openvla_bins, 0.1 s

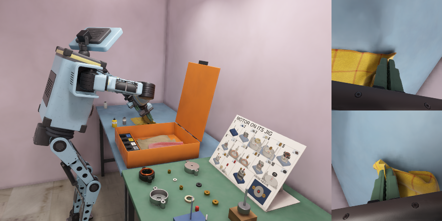R -113 70 1812, 42 77 48, -74 60 -31, 2. L -234 4 2032, 42 77 48, 74 -60 30, 3. Base. Camera 642, 5 -96 -28

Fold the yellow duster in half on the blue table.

125 132 127 129 129 126 0 125 131 127 129 129 126 10 128 128 128
